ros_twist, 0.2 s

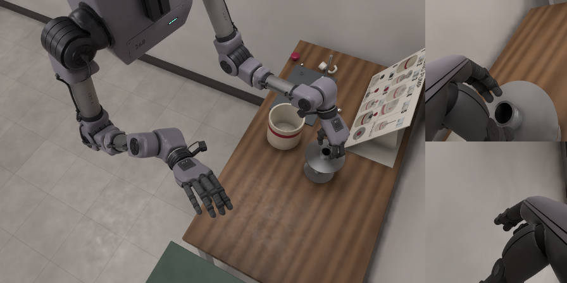R 524 -238 465, 83 -30 -46, 49 0 87, 96, tips 15 -12 123, 26 105 124, 5 106 125, -16 106 122, -40 102 103. L 570 247 166, 0 0 -100, -96 27 0, 47, tips 15 -16 124, 23 -78 125, 5 -78 125, -11 -40 66, -27 -37 60. Base. Camera 761 -423 1240, -40 34 -85, 72 69 -7

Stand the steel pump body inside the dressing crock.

right_twist: {linear: {x: 0.000, y: 0.000, z: 0.000}, angular: {x: 0.00, y: 0.00, z: 0.00}}
right_gripper: {position: 0.096}
right_thumb: {thumb_x: 0.000, thumb_y: 0.000, thumb_z: 0.000}
right_index: {index_x: 0.000, index_y: 0.000, index_z: 0.000}
right_middle: {middle_x: 0.000, middle_y: 0.000, middle_z: 0.000}
right_ring: {ring_x: 0.000, ring_y: 0.000, ring_z: 0.000}
right_little: {little_x: 0.000, little_y: 0.000, little_z: 0.000}
left_twist: {linear: {x: 0.001, y: -0.002, z: -0.068}, angular: {x: 0.00, y: 0.00, z: 0.00}}
left_gripper: {position: 0.046}
left_thumb: {thumb_x: 0.000, thumb_y: 0.000, thumb_z: 0.000}
left_index: {index_x: 0.000, index_y: 0.000, index_z: 0.000}
left_middle: {middle_x: 0.000, middle_y: 0.000, middle_z: 0.000}
left_ring: {ring_x: 0.000, ring_y: 0.000, ring_z: 0.000}
left_little: {little_x: 0.000, little_y: 0.000, little_z: 0.000}
cmd_vel: {linear: {x: 0.000, y: 0.000}, angular: {z: 0.00}}
